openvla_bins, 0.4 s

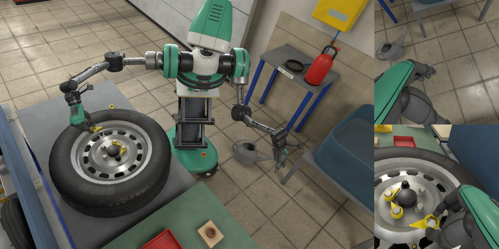R -456 21 1168, 33 62 71, 5 74 -67, 12, tips 16 26 124, 15 61 125, 7 45 63, -10 43 56, -22 42 51. L 490 232 1287, -14 96 23, -60 10 -80, 96, tips 15 12 123, 21 -106 124, 4 -106 125, -13 -107 122, -28 -104 102. Base. Camera 1185, 11 -66 -74

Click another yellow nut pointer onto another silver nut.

139 172 121 130 112 111 0 128 128 128 128 128 128 128 128 128 128 128 128 128 128 128 128 128 128 128 128 128 255 128 128 128 128 128 128 128 128 128 128 128 128 128 128 128 128 128 128
